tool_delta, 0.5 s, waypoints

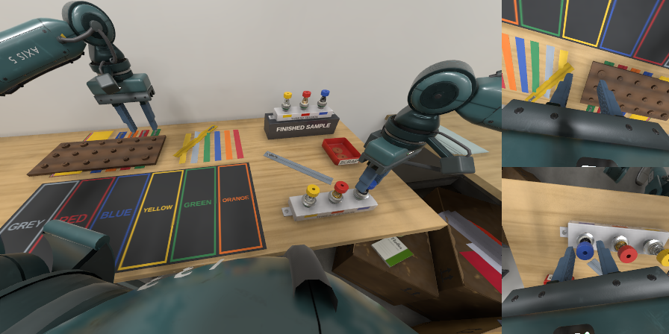R 272 298 248, 1 100 -1, -89 1 -45, 37. L -290 240 398, 1 100 0, -98 1 -17, 43. Base. Head 15 45. Camera 382, 0 71 71, 100 0 0

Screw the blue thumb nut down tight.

R500500499500500380500 L500500499 B500500500
